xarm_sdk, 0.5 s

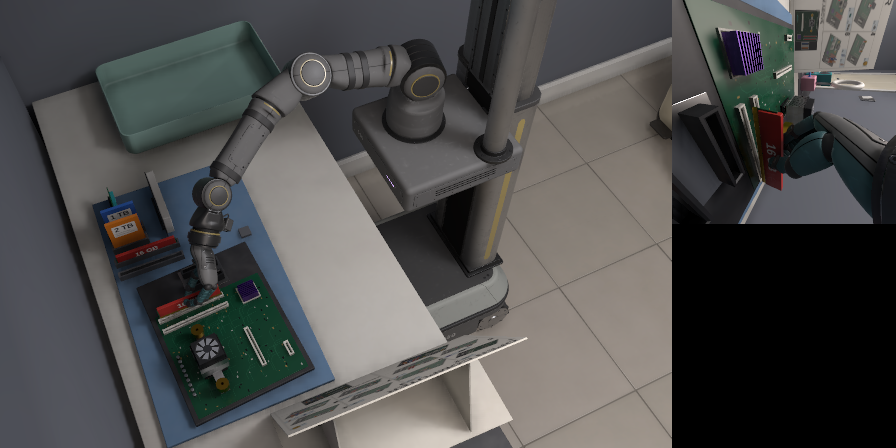R 691 231 71, 67 4 -74, -5 100 0, 2, tips 13 31 104, 20 46 105, 5 44 105. Base. Camera 723 1065 1398, -23 -54 -81, -91 42 -2
arm.set_servo_cartesian([690.8, 231.4, 71.0, 179.6, 42.0, -177.2])
arm.set_gripper_position(20)
arm.move_thumb(13.2, 30.6, 104.4)
arm.move_index(20.1, 45.7, 104.8)
arm.move_middle(5.2, 44.4, 105.2)
base.move(0.0, 0.0, 0.0)

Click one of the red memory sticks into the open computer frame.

arm.set_servo_cartesian([691.2, 231.3, 68.9, 181.6, 44.2, -172.4])
arm.set_gripper_position(0)
arm.move_thumb(14.1, 46.5, 98.6)
arm.move_index(18.1, 39.4, 102.2)
arm.move_middle(4.4, 35.5, 100.3)
base.move(0.0, 0.1, 0.0)
